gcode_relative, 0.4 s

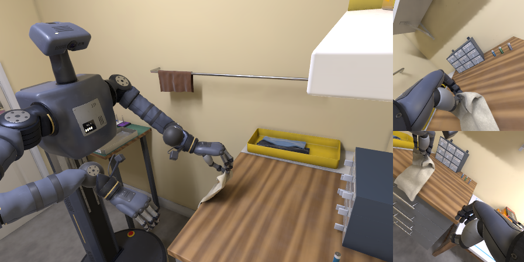R 462 -178 215, 13 17 -98, 99 4 13, 34, tips 15 23 124, 21 71 125, 4 71 125, -12 72 121, -28 74 109. L 637 61 266, 43 10 -90, -87 -21 -44, 0, tips 11 -44 122, 17 -55 126, 4 -58 125, -13 -49 122, -27 -51 109. Base. Camera 860 -591 768, -40 81 -44, 91 40 -8

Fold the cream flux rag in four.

T1 G91 G1 X0.0 Y0.0 Z0.0 A0.0 B0.0 C0.0 S33.8
T2 G91 G1 X20.4 Y-1.8 Z-11.7 A-0.5 B1.3 C-2.6 S0.0
